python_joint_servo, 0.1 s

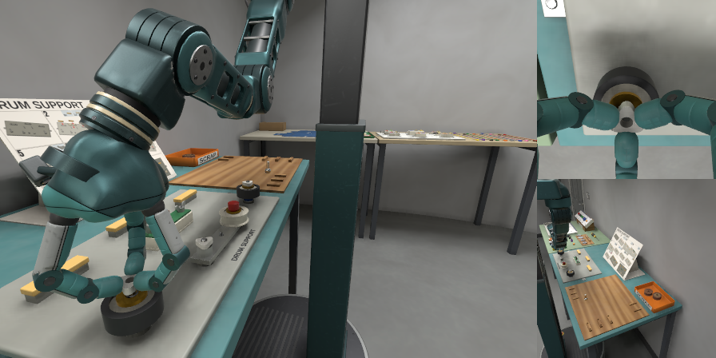R joints -97 37 65 -21 -68 -146, 45 557 53, 0 0 -100, -41 -91 0, 14, tips 0 -15 136, 14 8 136, -13 7 136. Torso joints 743. Base. Camera -168 720 234, 33 -90 -28, -94 -34 -1
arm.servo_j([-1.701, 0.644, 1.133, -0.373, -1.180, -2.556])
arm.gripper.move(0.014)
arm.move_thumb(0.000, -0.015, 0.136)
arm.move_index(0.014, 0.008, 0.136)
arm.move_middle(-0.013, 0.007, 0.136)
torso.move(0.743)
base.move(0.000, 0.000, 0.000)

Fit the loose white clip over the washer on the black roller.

arm.servo_j([-1.701, 0.643, 1.113, -0.376, -1.159, -2.547])
arm.gripper.move(0.000)
arm.move_thumb(0.000, 0.007, 0.116)
arm.move_index(-0.014, -0.009, 0.104)
arm.move_middle(0.014, -0.009, 0.106)
